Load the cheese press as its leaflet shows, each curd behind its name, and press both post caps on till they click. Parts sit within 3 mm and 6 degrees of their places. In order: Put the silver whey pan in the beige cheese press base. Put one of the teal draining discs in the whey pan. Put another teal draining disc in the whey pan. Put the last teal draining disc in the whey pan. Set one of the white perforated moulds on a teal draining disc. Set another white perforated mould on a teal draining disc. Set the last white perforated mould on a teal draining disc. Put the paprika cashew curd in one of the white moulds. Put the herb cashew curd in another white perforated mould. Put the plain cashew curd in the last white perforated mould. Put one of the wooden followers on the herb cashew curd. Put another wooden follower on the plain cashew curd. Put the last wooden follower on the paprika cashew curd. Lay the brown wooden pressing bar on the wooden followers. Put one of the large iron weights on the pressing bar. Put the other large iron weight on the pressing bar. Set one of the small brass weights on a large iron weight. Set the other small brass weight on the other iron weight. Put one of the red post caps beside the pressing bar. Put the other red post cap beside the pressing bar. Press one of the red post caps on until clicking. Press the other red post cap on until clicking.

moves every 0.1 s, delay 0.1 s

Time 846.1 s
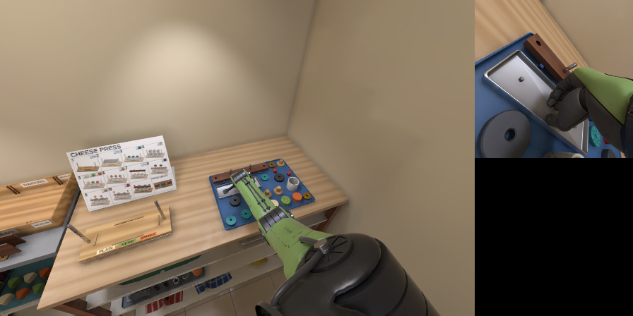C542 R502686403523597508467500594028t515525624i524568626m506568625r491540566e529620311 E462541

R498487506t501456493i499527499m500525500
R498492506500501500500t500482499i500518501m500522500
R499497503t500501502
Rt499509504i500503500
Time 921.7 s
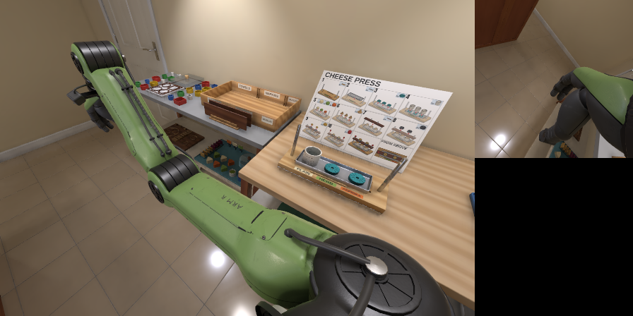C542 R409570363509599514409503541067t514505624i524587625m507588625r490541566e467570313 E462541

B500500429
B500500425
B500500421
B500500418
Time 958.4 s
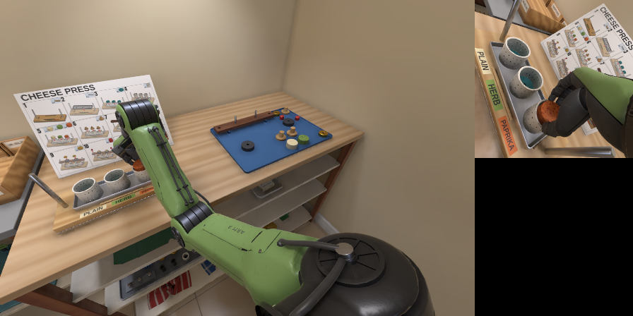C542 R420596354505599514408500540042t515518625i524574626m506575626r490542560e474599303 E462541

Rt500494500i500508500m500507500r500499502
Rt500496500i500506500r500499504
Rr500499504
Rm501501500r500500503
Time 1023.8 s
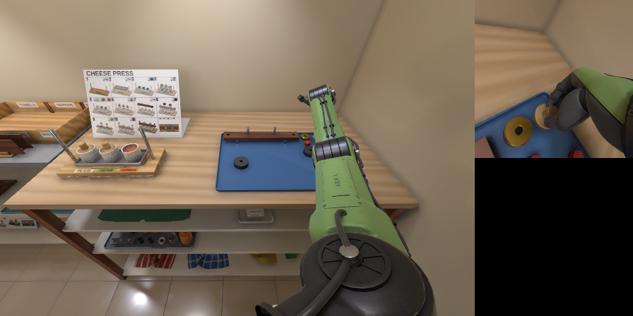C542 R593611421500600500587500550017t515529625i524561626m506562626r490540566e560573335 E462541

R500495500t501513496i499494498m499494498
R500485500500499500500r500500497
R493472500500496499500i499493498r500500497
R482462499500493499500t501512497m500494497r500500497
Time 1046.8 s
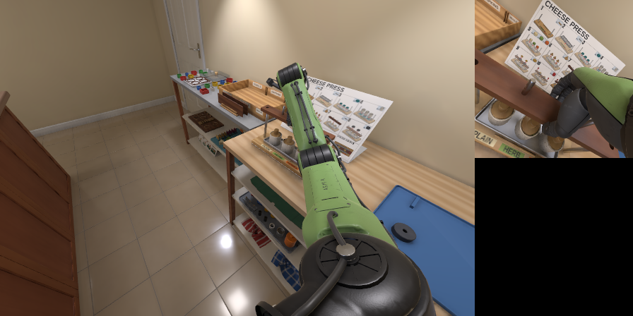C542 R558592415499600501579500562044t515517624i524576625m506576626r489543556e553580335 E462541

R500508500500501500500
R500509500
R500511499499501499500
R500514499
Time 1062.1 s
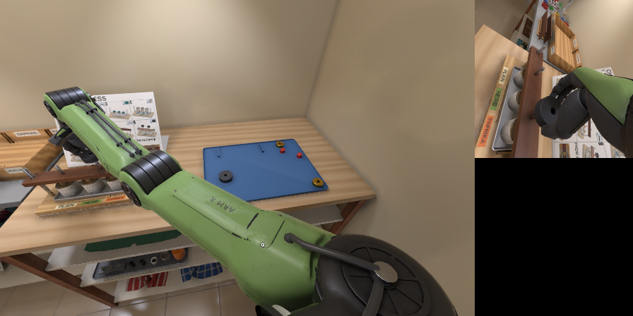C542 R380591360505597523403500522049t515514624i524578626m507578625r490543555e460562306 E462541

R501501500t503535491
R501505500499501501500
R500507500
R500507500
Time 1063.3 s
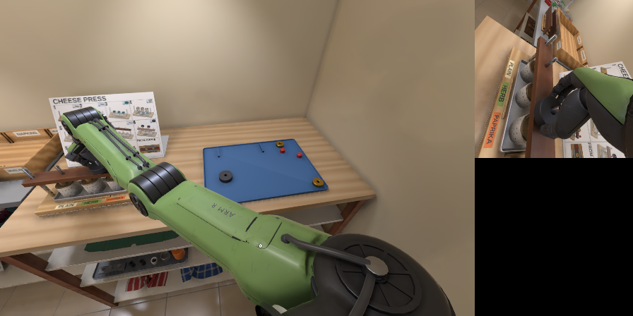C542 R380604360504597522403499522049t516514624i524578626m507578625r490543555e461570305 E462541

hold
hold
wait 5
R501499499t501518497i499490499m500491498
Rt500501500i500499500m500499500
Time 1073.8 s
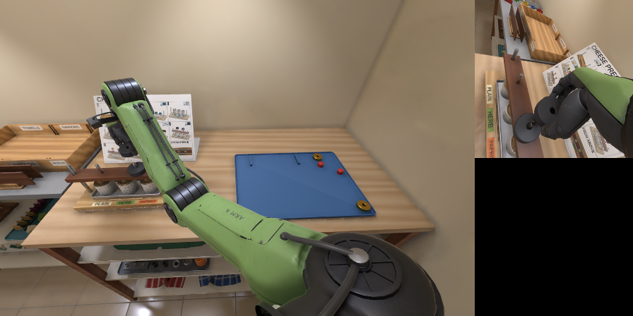C542 R411587363499600501421499561049t515513625i524578626m506578625r490543556e471586310 E462541

hold
R499497498
R490498497500498500500
R479499495500496500500
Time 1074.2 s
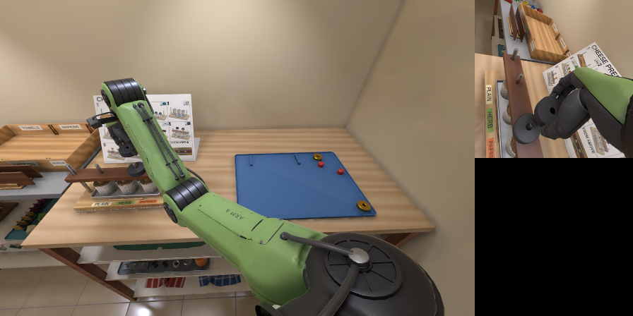C542 R410587363499600501420499560049t515513625i524578626m506577625r490543556e470585310 E462541

R464498491500494500500
R453498486500492499500
R449498484500493500500
R453501485500494500500
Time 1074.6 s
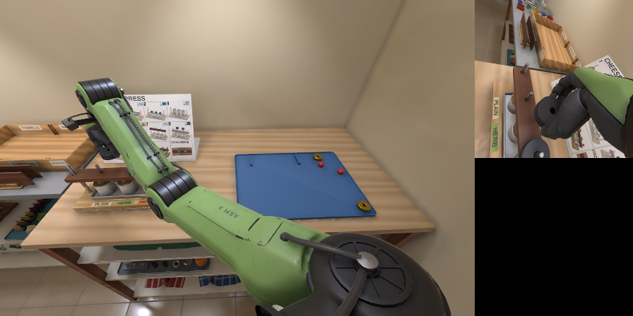C542 R392587358500600500415500552049t515513625i524578626m506577625r490543556e464574307 E462541

R468506489
R485510494500498501500
R496508498
hold
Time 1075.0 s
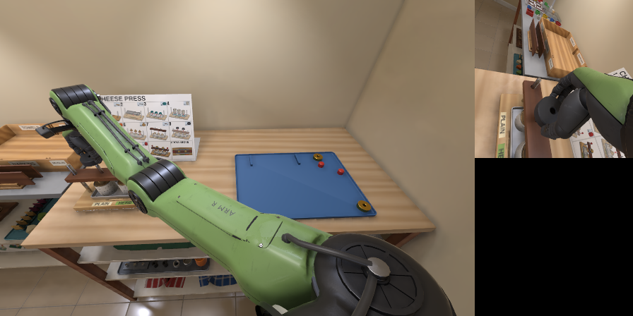C542 R383591355500600500413500549049t515513625i524578626m506577625r490543556e461568305 E462541

hold
hold
hold
R500502501
R499505502
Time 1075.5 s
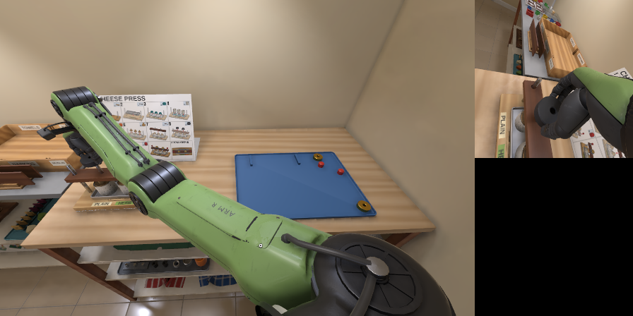C542 R383591355500600500413500549049t515513625i524578626m506577625r490543556e461569305 E462541

R500508501
R500507500
R500508500
R500509500
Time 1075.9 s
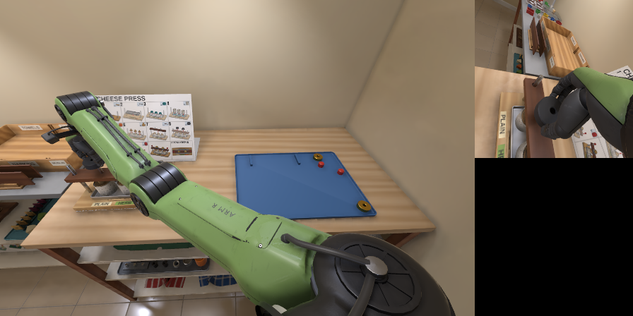C542 R383595356500600500413500549049t515513625i524578626m506577625r490543556e461570305 E462541

R501513499500499500500
R501516499
R500516500500499500500
R500514500
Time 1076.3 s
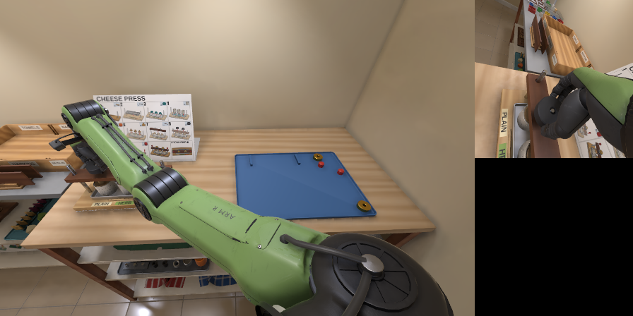C542 R383601356500600500412500548049t515513625i524578626m506577625r490543556e462574305 E462541

R500508499
hold
hold
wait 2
R501499500t501518497i499490498m500491498
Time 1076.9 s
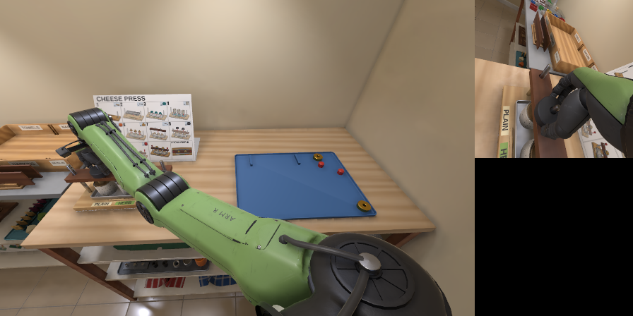C542 R383604356500600500412500548049t515513625i524578626m506578625r490543556e462575305 E462541

Rt499500500i500499500m500499500
Rt500499500i500502500m500501500
Rt500498500i500503500m500503500
R500500499t500498500i500504500m500504500
Rt501493500i500507500m500508500r500499502
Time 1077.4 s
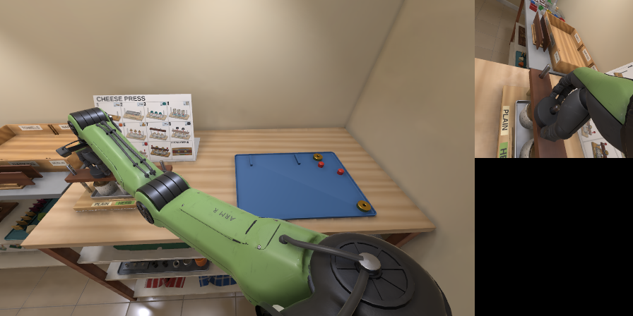C542 R383604356500600500412500548055t514510625i524580626m506580625r490543556e462575305 E462541

Rt501495500i500505500m500505500r500499505
Rt500498500m500503500r500499506
R500495500t500501500r500499506
R500484500t500502500r500499505
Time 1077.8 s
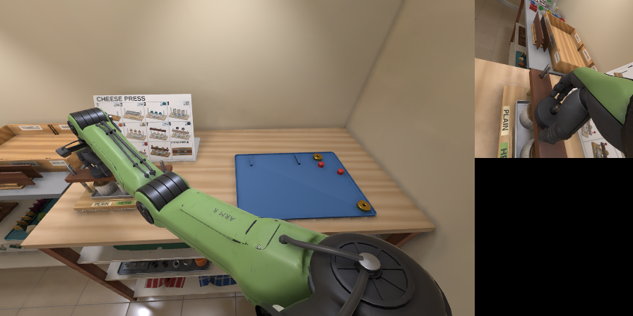C542 R383604356500600500412500548065t515506625i524586626m506586625r490542561e462575305 E462541

R507473504499503499500
R520465510498506499500r500499502
R536469518497509497500
R548481525495512495500
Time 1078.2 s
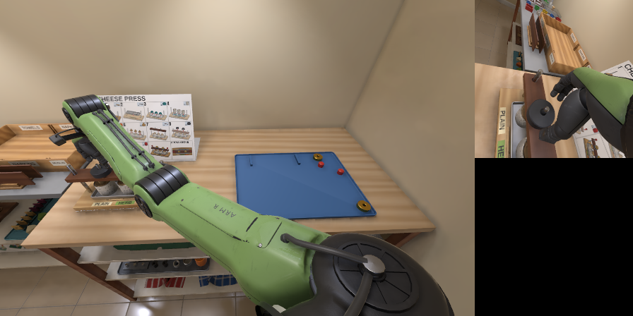C542 R388593359501600498415501553064t515507625i524586626m506586625r490540566e464572308 E462541

R556494529493514493500
R559501530493514492500
R559504530494514492500
R559507529495514493500
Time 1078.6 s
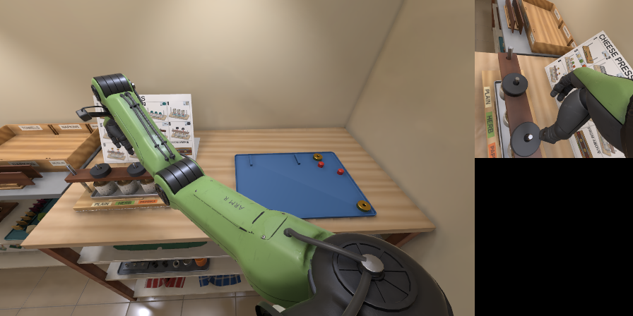C542 R412590370509599488427515567064t515507625i524586626m506586625r490540566e472575317 E462541

R560509529495514493500
R560509529496515493500
R561509528496515494500
R561510526497515494500
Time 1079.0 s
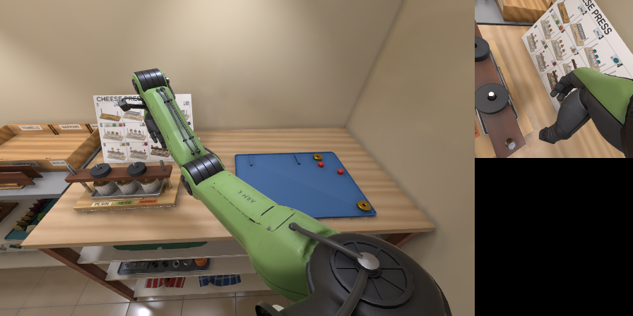C542 R436594381515597479445525580064t515507625i524586626m506586625r490540566e484579325 E462541

R562510526498516495500
R562510525499516495500
R563511524499516495500
R563510523500517495500
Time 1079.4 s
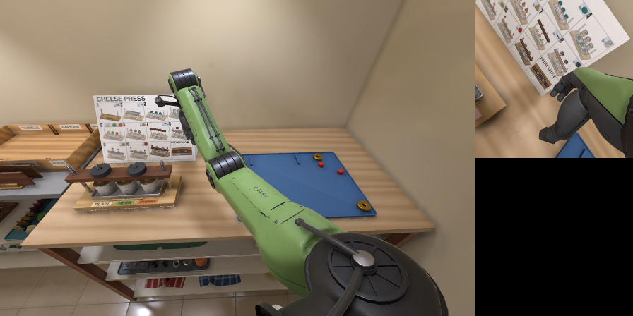C542 R462598392516595473467531589064t515507625i524586626m506586625r490540566e498582332 E462541

R564510521500517495500
R564509519501518495500
R565510517501519495500
R565509515501520496500
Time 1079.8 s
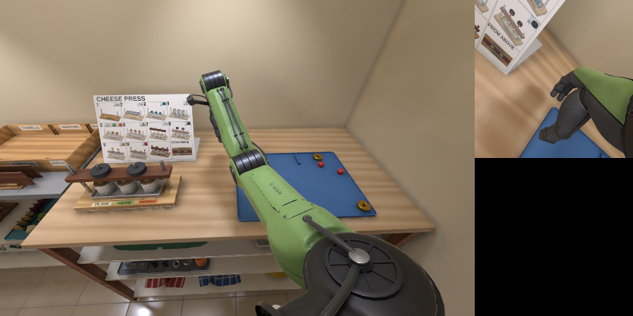C542 R488602400515594469493532595064t515507625i524586626m506586625r490540566e513584336 E462541

R566508512501522496500
R566507510501524496500
R567507508501525496500
R567507506502526496500
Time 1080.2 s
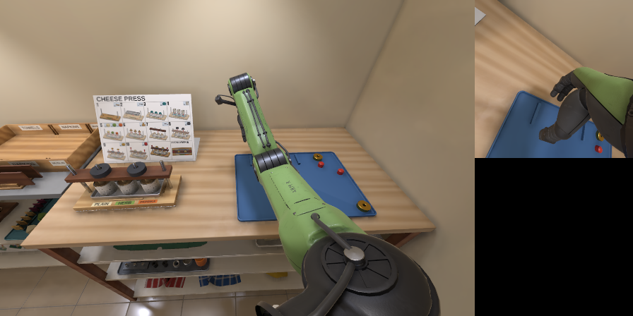C542 R515605406510594466526531592064t515507625i524586626m506586625r490540566e528584337 E462541

R567506504503526496500
R566506503503525496500
R566507502504524495500
R566508502505523495500
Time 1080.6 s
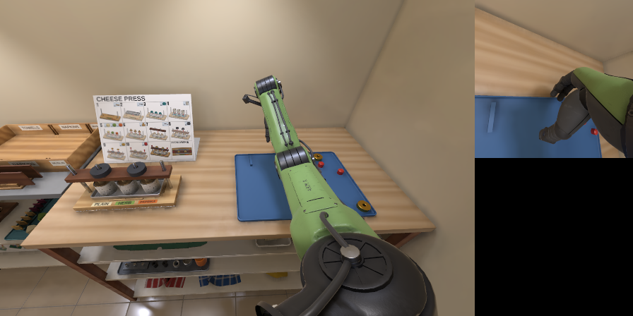C542 R543608408502594467559525576064t515507625i524586626m506586625r490540566e543582337 E462541

R566508501506522495500
R565509501507521494500
R564513500508519494500
R563517500508518494500
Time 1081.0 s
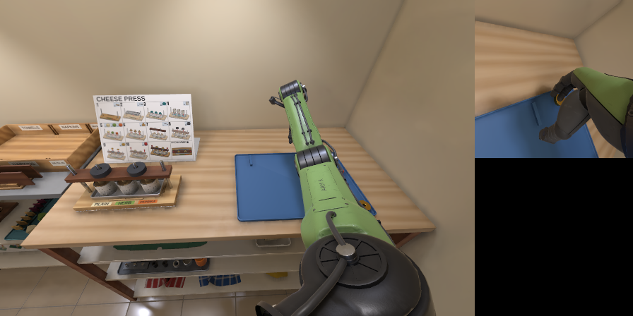C542 R570612409500597476582514555064t515507625i524586626m506586625r490540566e555580335 E462541

R556523500509516494500
R546531499508514494500
R531533499506510496500
R515530499
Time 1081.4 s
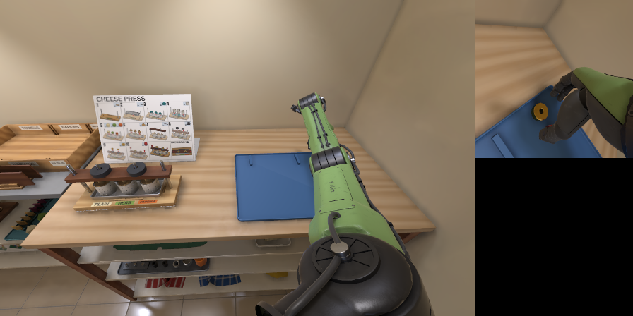C542 R592623409503599486593502537064t515507625i524586626m506586625r490540566e561581332 E462541

R503520500502501499500
R499509500
hold
hold
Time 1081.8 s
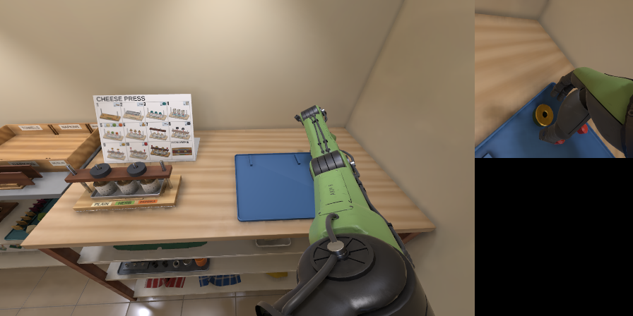C542 R595630409504599488594500534064t515507625i524586626m506586625r490540566e561583332 E462541

hold
hold
R499499500
R498499500
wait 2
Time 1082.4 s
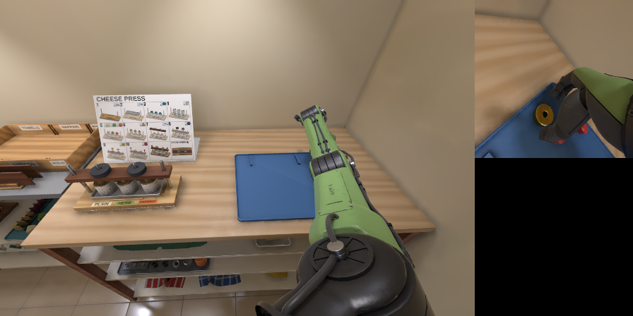C542 R594629409504599488594500534064t515507625i524586626m506586625r490540566e561583332 E462541

hold
R500506500t500504500i500496500m500495500
R500512500500499500500
R500515499t500504500i500495500m500495500
R500513499500499499500t500504500i500496500m500497500
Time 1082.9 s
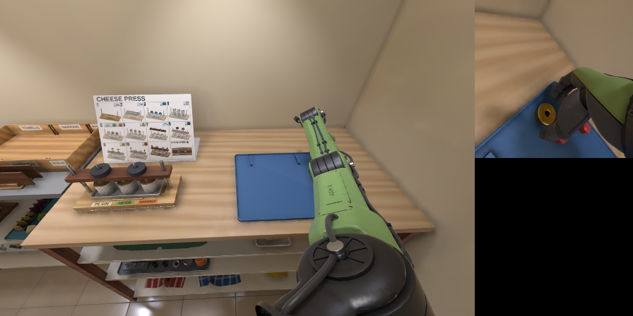C542 R594633409504599488594500535057t515510625i524583626m506582625r490540566e560584332 E462541

R500508500500499500500t500499500i500500499m500500501
Rt500507500i500497500m500497500
Rt500502500i500499500m500499500
Rt500506499i500496500m500496499
